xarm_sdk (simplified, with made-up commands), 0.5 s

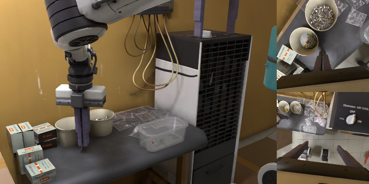R 406 -63 343, 0 0 -100, 0 -100 0, 128. L 529 320 36, 1 0 -100, -64 -77 -1, 4. Camera -177 616 441, 78 -54 -32, -57 -82 1
right.set_servo_cartesian([405.9, -62.9, 342.9, 180.0, 0.0, 0.0])
right.set_gripper_position(850)
left.set_servo_cartesian([529.3, 319.5, 36.0, -179.6, -0.1, -40.0])
left.set_gripper_position(26)

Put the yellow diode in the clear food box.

left.set_servo_cartesian([505.0, 235.2, 92.6, -180.0, 0.1, -27.8])
left.set_gripper_position(0)
